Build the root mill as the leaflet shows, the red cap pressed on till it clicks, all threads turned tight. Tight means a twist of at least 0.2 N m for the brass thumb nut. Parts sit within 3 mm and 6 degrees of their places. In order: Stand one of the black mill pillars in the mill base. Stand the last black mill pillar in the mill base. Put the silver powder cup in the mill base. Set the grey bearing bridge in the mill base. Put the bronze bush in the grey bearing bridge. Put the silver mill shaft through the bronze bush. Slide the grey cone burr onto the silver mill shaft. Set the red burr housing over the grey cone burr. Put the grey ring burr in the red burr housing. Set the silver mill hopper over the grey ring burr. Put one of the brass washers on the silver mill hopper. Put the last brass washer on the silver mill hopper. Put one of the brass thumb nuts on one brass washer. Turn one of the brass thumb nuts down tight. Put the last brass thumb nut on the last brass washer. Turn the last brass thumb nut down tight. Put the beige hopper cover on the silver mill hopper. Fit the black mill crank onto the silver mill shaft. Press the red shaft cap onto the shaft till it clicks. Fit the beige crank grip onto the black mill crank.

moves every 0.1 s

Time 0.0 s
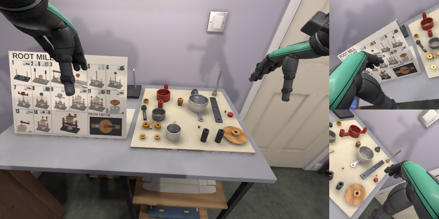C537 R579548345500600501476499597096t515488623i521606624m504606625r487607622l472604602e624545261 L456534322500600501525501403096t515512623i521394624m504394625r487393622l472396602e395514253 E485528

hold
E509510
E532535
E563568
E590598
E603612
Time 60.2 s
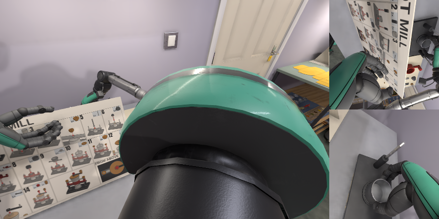C538 R418626391503600500401503485051t515513625i524579626m506578625r490543555l478542551e503572344 L425571326553517583505402517030t515476624i521431626m504431625r488430622l472428609e419549208 E427538

Rt500499500i500502500m500501500
Rt500498500m500502500
Rt500498500i500503500m500503500
Rt500495500i500506500m500507500r500498504l500499503
Rt500496500
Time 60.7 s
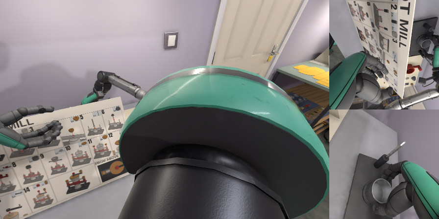C538 R418626391504600500401504485059t515509625i525583626m506583625r490543556l478542552e503572344 L425571326553517583505402517030t515476624i521431626m504431625r488430622l472428609e419549208 E427538

Rt500498500i499503500r500498507l501498506
Rr500500504l501499503
Rr500500504l500500503
Rl500500502
Rr500500502
Rr500500502
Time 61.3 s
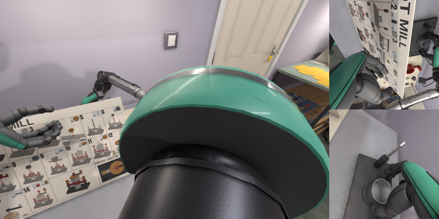C538 R418626391504600500401504485064t515507624i524586626m506586625r490541564l478540558e503572344 L425571326553517583505402517030t515476624i521431626m504431625r488430622l472428609e419549208 E427538

R501497500l501500501
R501493500r500499501
R500489500
R500488499l500499501
R500490500
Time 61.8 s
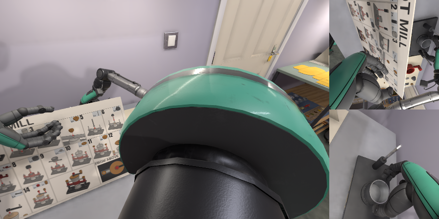C538 R418622391504600500401504485064t515507625i524586626m506586625r490540566l479539559e504571344 L425571326553517583505402517030t515476624i521431626m504431625r488430622l472428609e419549208 E427538

R500495500
hold
hold
Ri500501500m500499500
Rt500495500i498506500m499488496
Rt500488500i495513500m499467479
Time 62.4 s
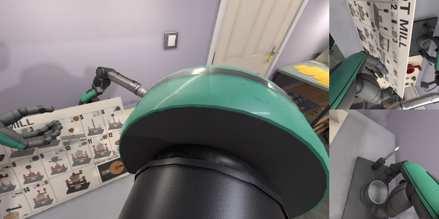C538 R418621391504600500401504485064t515504625i522590626m505577622r490540566l478539560e504571345 L425571326553517583505402517030t515476624i521431626m504431625r488430622l472428609e419549208 E427538

Rt500484499i494516498m500462461
Rt500486498i494511498m501474460
Ri496507498
hold
Rm500500494
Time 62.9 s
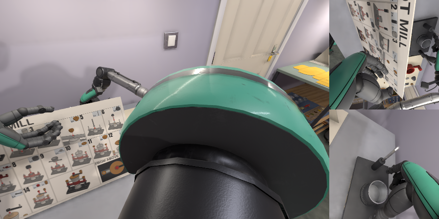C538 R418621391504600500401504485072t515488623i515606624m506543578r490540566l478539560e504571345 L425571326553517583505402517030t515476624i521431626m504431625r488430622l472428609e419549208 E427538

hold
hold
hold
R505495500t500511502i500494502
R510489501t500516501i500489502
R518484504500505500500t500515497i500489501
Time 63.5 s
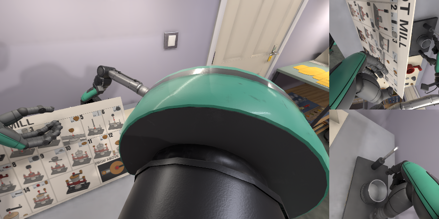C538 R420619391504600500401504485059t515498624i515600626m506544574r490540566l478539560e507570345 L425571326553517583505402517030t515476624i521431626m504431625r488430622l472428609e420549208 E427538

R523482505500510500500t500511492i500489497
R526481506500515500500t501512484i500489491
R525482506500518500500t501510486i500487483
R525484507499519501500t501510491i501489486
R525486509499519501500t500504497i501492492
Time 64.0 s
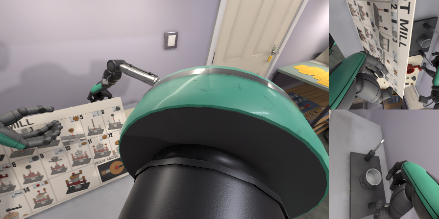C538 R432610395503600499401503512029t516517608i516578610m506544574r490540566l478539560e525565348 L425571326553517583505402517030t515476624i521431626m504431625r488430622l472428609e419549208 E427538

R526488511500519500500t501503499i501497498
R527491512500519499500t500500499
R527494514500519500500t500503499i500497499m500500499r500500499l500500499
R527497515500519500500t500501500i500499500m500499500r501500500l501500500
R528500516500519499500i501495499m500499500r500501500
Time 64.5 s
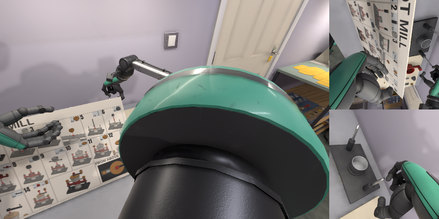C538 R446606401501600498411502545023t516521606i516574607m506543574r490540566l479539559e537563346 L425571326553517583505402517030t515476624i521431626m504431625r488430622l472428609e420549208 E427538

R527501517500520499500t500503500i501495499m500500498r500500498l500501498
R527503517500520500500t500499500i500500501m500501500r499500500l500501500
R527504517500519500500t500499500i499502501r500500501l500500501
R527504516500519499500
R526504516500519499500
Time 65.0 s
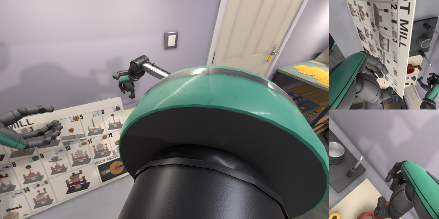C538 R460607410501600498432502573024t516520606i516573608m506544574r490540566l479539560e543568342 L425571326553517583505402517030t515476624i521431626m504431625r488430622l472428609e419549208 E427538

R527504515501519499500
R528504515501520500500
R528503514500520500500
R528503513500519499500
R528503512501519499500
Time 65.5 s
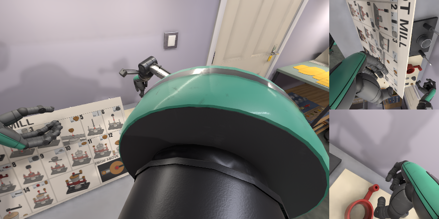C538 R475609418500600498461502592024t516520606i516574608m506544574r490540566l479539560e546571339 L425571326553517583505402517030t515476624i521431626m504431625r488430622l472428609e419549208 E427538

R529503512501520499500e506502496
R530502512500520500500e505501497
R530501511500519500500
R530501510500519499500
R529501509501519499500
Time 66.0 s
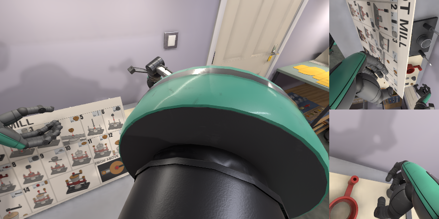C538 R490610423499600498495502600024t516520606i516574608m506544574r490540566l479539560e548573336 L425571326553517583505402517030t515476624i521431626m504431625r488430622l472428609e419549208 E427538

R530501509501520499500
R530501508500520500500
R530500508500519500500
R530501507500519499500
R531501506501520499500
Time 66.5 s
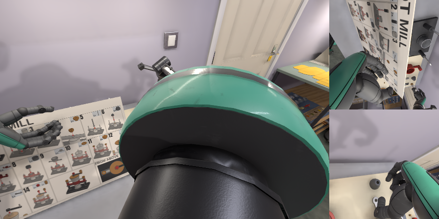C538 R506611427499600499529502596024t516520606i516574608m506544574r490540566l479539560e548574335 L425571326553517583505402517030t515476624i521431626m504431625r488430622l472428609e419549208 E427538

R531502506501520499500e501498500
R531503505500519499500e501497501
R531502505500519499500e500497502
R532503503500520500500e499500501
R531504502500520500500e499500501
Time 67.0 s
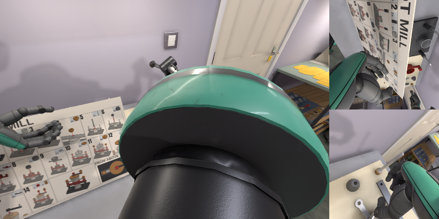C538 R522613430499600499561501579024t516520606i516574608m506544574r490540566l479539560e549574336 L425571326553517583505402517030t515476624i521431626m504431625r488430622l472428609e419549208 E427538

R530506500500519499500e499499501
R530507499501519499500
R528510498501519499500
R525515496500518499500
R520518495500517500500
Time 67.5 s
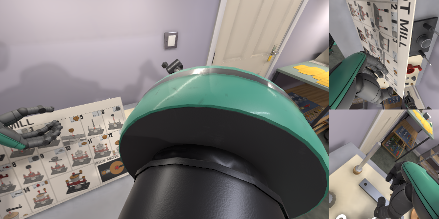C538 R537618429500600500584500555024t516520606i516574608m506544574r490540566l479539560e548575336 L425571326553517583505402517030t515476624i521431626m504431625r488430622l472428609e419549208 E427538

R515522495500516500500
R511530495500513499500
R508535496500508499500
R505531498500504500500
R502521499
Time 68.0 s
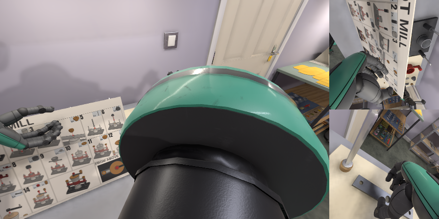C538 R542633427500600500593500538024t516520606i516574608m506544574r490540566l479539560e544578335 L425571326553517583505402517030t515476624i521431626m504431625r488430622l472428609e419549208 E427538

R500510500
hold
hold
hold
R500502499
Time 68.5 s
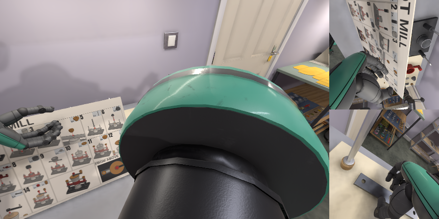C538 R542636427500600500593500538024t516520606i516574608m506544574r490540566l479539560e543578335 L425571326553517583505402517030t515476624i521431626m504431625r488430622l472428609e419549208 E427538

R500505498
R500509497
R500511497
R501510498
R501507500
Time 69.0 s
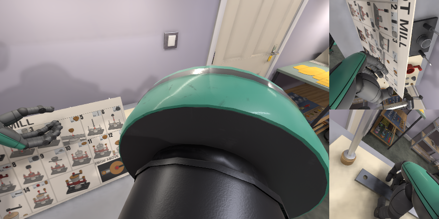C538 R542640426500600500593500538024t516520606i516574608m506544574r490540566l479539560e542580334 L425571326553517583505402517030t515476624i521431626m504431625r488430622l472428609e419549208 E427538

hold
hold
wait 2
R500499500500501500500t501505500i501495500
hold
Ri501495500
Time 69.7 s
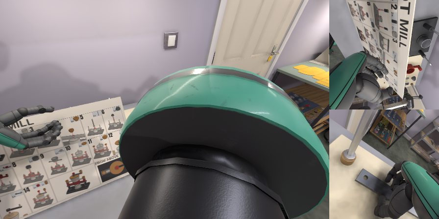C538 R542641426500600500593500537019t517524606i517570608m506544574r490540566l479539560e542580335 L425571326553517583505402517030t515476624i521431626m504431625r488430622l472428609e419549208 E427538

R500500499t500502500i501495500
Rt500502500i500495500
Rt500497500i500499500
Rt499501499i500497498m500500499r500500499l500500499
R500500500t500505498i501493497m500500497r500500497l500500497
R501500501t500508498i501491496l501500497
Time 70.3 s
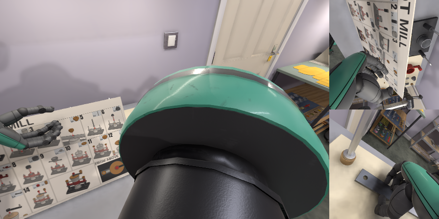C538 R542641426500600500593500537015t517525606i517566607m506544573r490540565l479539559e542580335 L425571326553517583505402517030t515476624i521431626m504431625r488430622l472428609e419549208 E427538

R503499502m500500497r500500497l501501497
R506500504t501509497i502489496m500500497r500500497l501501497
R508500506m500500497r500500497
R507500505t500509496m500500497r500500497l500500498
R505500503m500500497r500500497l500500498
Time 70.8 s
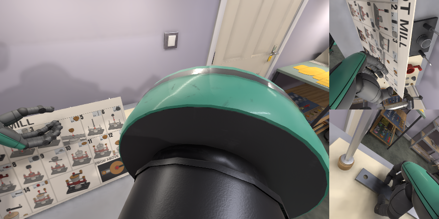C538 R545641428500600500593500537015t518525607i517566608m506544568r490540560l479540554e541579336 L425571326553517583505402517030t515476624i521431626m504431625r488430622l472428609e419549208 E427538

R503500502
Rm500500497r500501498l500501498
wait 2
Rt500505498i501494498
Rt500500499i500499500m500500501r500499501l500499501
Rt500499500i500501500
Rt500498500i500502500
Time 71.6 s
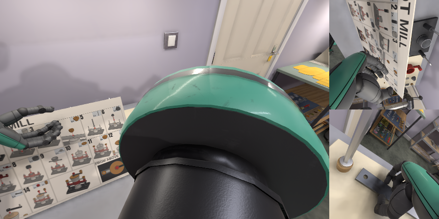C538 R546641428500600500593500537015t518525607i517566609m506544565r491540558l478540553e541578336 L425571326553517583505402517030t515476624i521431626m504431625r488430622l472428609e419549208 E427538

Rt500497500i500503500
Rt500497501i500503500
Rt499495500i499506500m500499504r500500502l500500502
Rt499498499i499505499m500500506r500500504l501498503
Rm500500506r500499503l501499505
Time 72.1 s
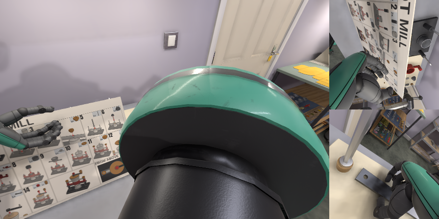C538 R546641428500600500593500537024t517520607i517573608m506543569r491540560l479539555e541578336 L425571326553517583505402517030t515476624i521431626m504431625r488430622l472428609e419549208 E427538

Rm500500505r500500502
Rr500500502l500500503
Rt499500500m500500502
Rr500500502l500500501
hold
R501496499r499500502
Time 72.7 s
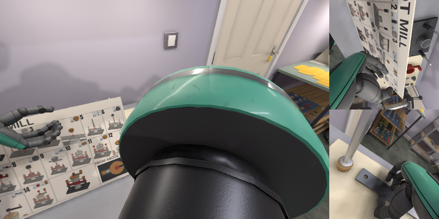C538 R546641428500600500593500537024t516520606i516574608m506543574r491540565l479539559e541578336 L425571326553517583505402517030t515476624i521431626m504431625r488430622l472428609e419549208 E427538

R502491497
R503486491e516500492
R506483483
R507487481
R505497486
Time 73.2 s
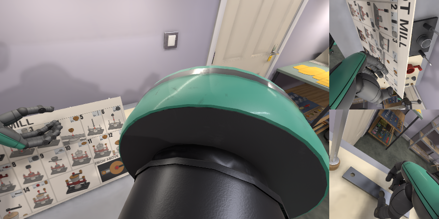C538 R548634422500600500593500537024t516520606i516574608m506543574r490540566l479539559e549579331 L425570326553517583505402517030t515476624i521431626m504431625r488430622l472428609e419549208 E427538

R502504492
hold
R500501500
hold
hold
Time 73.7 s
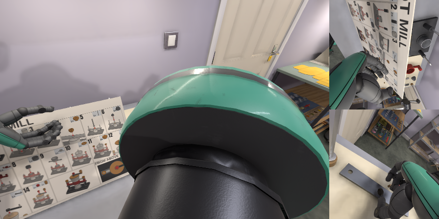C538 R548635421500600500593500537024t516520606i516574608m506543574r490540566l479539559e550580330 L425571326553517583505402517030t515476624i521431626m504431625r488430622l472428609e419549208 E427538

R500500500500501500500
R500502500
R500503500500501500500
R500505499500501500500
R500505499500502500500
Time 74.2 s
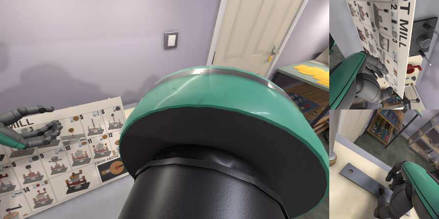C538 R548637421500600500594500535024t516520606i516574608m506543574r490540566l479539559e549581330 L425571326553517583505402517030t515476624i521431626m504431625r488430622l472428609e419549208 E427538

R500505500
R499504500
R500505500500501500500
R500506500
R500505500
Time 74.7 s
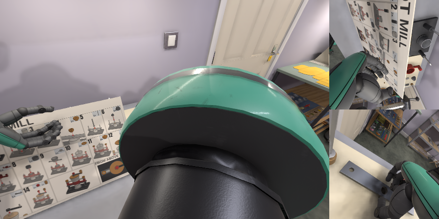C538 R548640421500600500594500533024t516520606i516574608m506543574r490540566l479539559e548581330 L425571326553517583505402517030t515476624i521431626m504431625r488430622l472428609e419549208 E427538

R500505500
R500505499
R500504500
R500503500
R500499500
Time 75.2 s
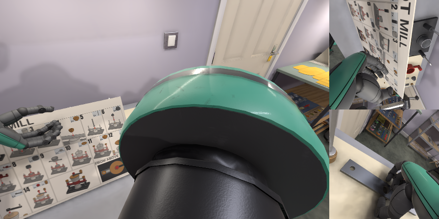C538 R548641421500600500594500533024t516520606i516574607m506543574r490540566l479539559e547582331 L425571326553517583505402517030t515476624i521431626m504431625r488430622l472428609e419549208 E427538

Ri500500501
R500500500
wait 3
Rt500502500i500498500
Rt501505500i501495500
hold
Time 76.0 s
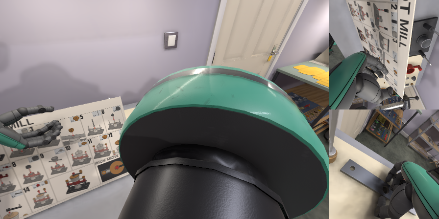C538 R548641421500600500594500533021t516522606i517572608m506543574r490540566l479539559e547582330 L425571326553517583505402517030t515476624i521431626m504431625r488430622l472428609e419549208 E427538

Ri501495500
Rt500499500i500495500
Rt500497500i500495500
Rt500500499i500499500
Rt500508498i501494497m500500498r500501498l500501499
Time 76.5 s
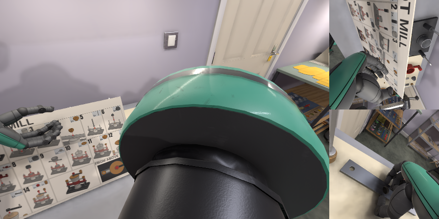C538 R548641421500600500594500533017t517522606i517566608m506543574r490540566l479539559e547582330 L425571326553517583505402517030t515476624i521431626m504431625r488430622l472428609e419549208 E427538

R500501500t501514496i502488494m500500497r500500497l501500497
R500501500t501515495i502486493m500500497l501500497
Rt502516495i503484493m500500497r500500497l501501497
R500502500t502516494m500500497r500500497l501500498
Rm500500497r500500497l500500498
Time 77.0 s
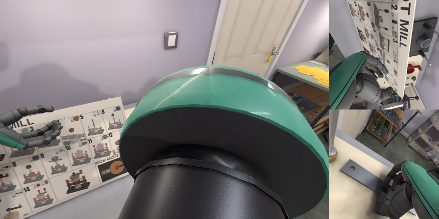C538 R548641421500600500594500533014t517525607i517566608m506544569r490540561l479540555e547582331 L425571326553517583505402517030t515476624i521431626m504431625r488430622l472428609e419549208 E427538

Ri503484492m500500497r500501497l500500498
R500502500
Rm500500497r500501498l500501498
hold
R501501500m500501497r500501498
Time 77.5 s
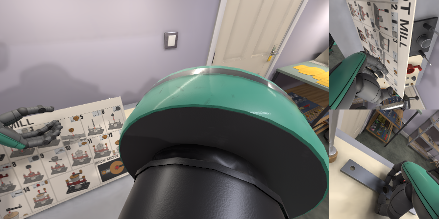C538 R548641421500600500594500533014t517526607i518566608m506544565r490541558l478540552e547582331 L425571326553517583505402517030t515476624i521431626m504431625r488430622l472428609e419549208 E427538

hold
Rr500501499l500501499
hold
R501502500
Rr499501499
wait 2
R500499500
R501496500
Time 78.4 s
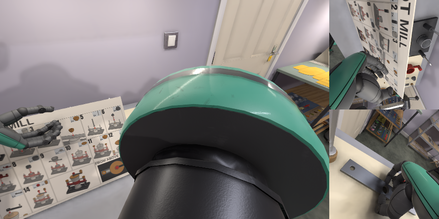C538 R548641421500600500594500533015t517526607i518566608m506545563r489542556l478542551e547582330 L425571326553517583505402517030t515476624i521431626m504431625r488430622l472428609e419549208 E427538

R501491500
R500487500501500499500
R499486500
R499489500
R500493500
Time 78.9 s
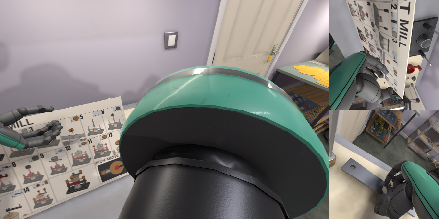C538 R548636421501600500594499533015t518526607i517566608m506545563r489542556l478542551e548581330 L425571326553517583505402517030t515476624i521431626m504431625r488430622l472428609e419549208 E427538

hold
hold
hold
R500491499
R499484499500499500500
R498478499500496500500
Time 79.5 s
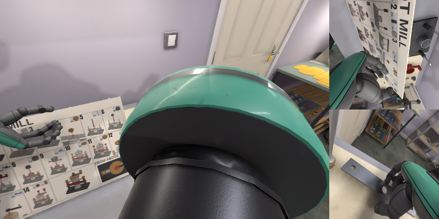C538 R548634421501600500594499534015t518526607i517566608m506545563r489542556l478542551e549581330 L425571325553517583505402517030t515476624i521431626m504431625r488430622l472428609e419549208 E427538

R496476499500491500500
R496477498500486500500
R495480498499483500500t500516492r500501500
R494483497499482500500
R492484497500481500500e516496490
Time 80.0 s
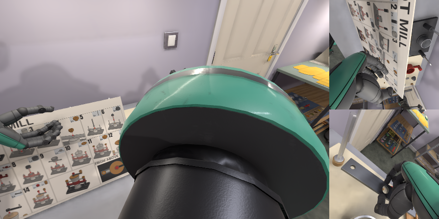C538 R546623420501600500583500555015t518526607i517566608m506545563r490543556l478542551e555580326 L425571325553517583505402517030t515476624i521431626m504431625r488430622l472428609e419549208 E427538

R491485496500481500500
R489486496500481500500
R487486496500481501500
R486487495500481501500
R483487494500481500500
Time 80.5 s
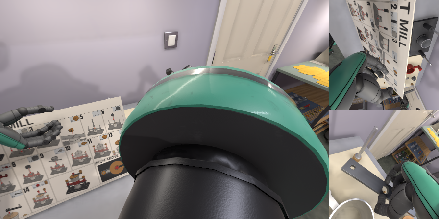C538 R540617418500600500560500580015t518526607i517566608m506545563r490543556l478542551e562578321 L425570325553517583505402517030t515476624i521431626m504431625r488430622l472428609e419549208 E427538

R481488494500481500500
R480489494500481500500e508496495
R478489493500481500500e507495496
R475488492500481501500e505496497
R472488491500481501500e503497499
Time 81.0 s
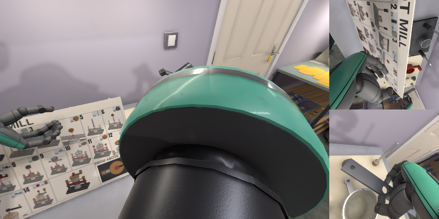C538 R529611415500600501530499595015t518526607i517566608m506545563r490543556l478542551e565577319 L425571326553517583505402517030t515476624i521431626m504431625r488430622l472428609e419549208 E427538

R467489489500481500500e502497501
R461489488500482500500
R455487487499483500500
R450487485499484501500
R448487485500487501500
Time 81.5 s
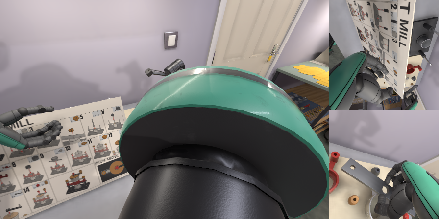C538 R508606410500600500498500600015t518526607i517566608m506545563r490543556l478542551e564575322 L425571325553517583505402517030t515476624i521431626m504431625r488430622l472428609e419549208 E427538

R447487485500490501500e488492519
R447487486500493500500
R447486486500495500500
R447486487500496501500
R447485487500496501500t499516492i503483491
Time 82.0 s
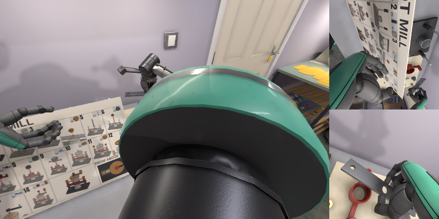C538 R481600403500600501486499599015t518526607i517566608m506545563r490543556l478542551e555571333 L425571326553517583505402517030t515476624i521431626m504431625r488430622l472428609e419549208 E427538

R447486487500495500500e475478528
R446487488500494500500e474472528
R446489489499492501500e472468527
R446490489499491501500
R446493489500489501500
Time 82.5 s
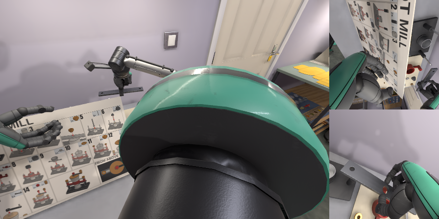C538 R453594397500600500474500596015t516526607i517566608m506545563r490543556l478542551e541556347 L425571325553517583505402517030t515476624i521431626m504431625r488430622l472428609e419549208 E427538

R445495489500488501500
R447501490500486501500
R449506492500485501500e450427505
R452513492500487501500
R457518491499491501500
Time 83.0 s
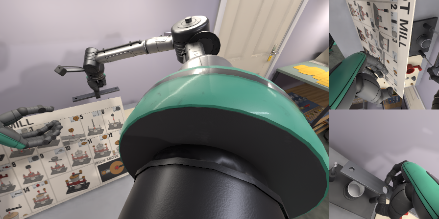C538 R426597393500600500452500588014t516526607i517566608m506545563r490543556l478542551e518523353 L425571326553517583505402517030t515476624i521431626m504431625r488430622l472428609e419549208 E427538

R472518494
R486514496
R496507498
hold
R501498500
